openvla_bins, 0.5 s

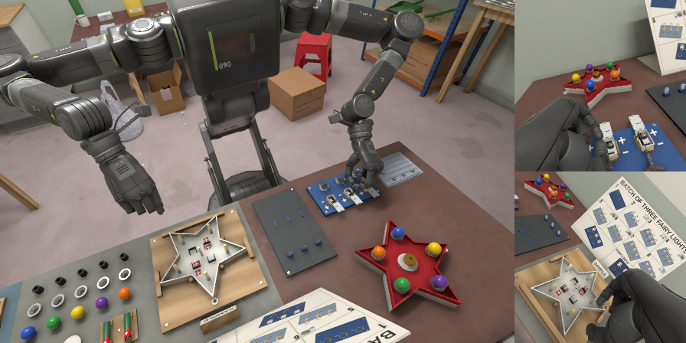R -233 75 592, 8 67 74, 67 52 -54, 17, tips 15 24 124, 15 69 125, 7 43 74, -10 40 66, -21 39 60. L 275 46 743, -24 86 44, -48 -50 72, 0, tips 17 -37 107, 19 -54 108, 6 -43 69, -10 -41 61, -21 -40 55. Base. Camera 1420, -8 -67 -74

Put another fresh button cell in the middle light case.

128 128 128 128 128 128 44 128 128 128 128 128 128 128 128 128 128 128 128 128 128 128 123 131 130 128 128 128 0 128 128 128 128 128 128 128 128 128 128 128 128 128 128 128 128 128 128
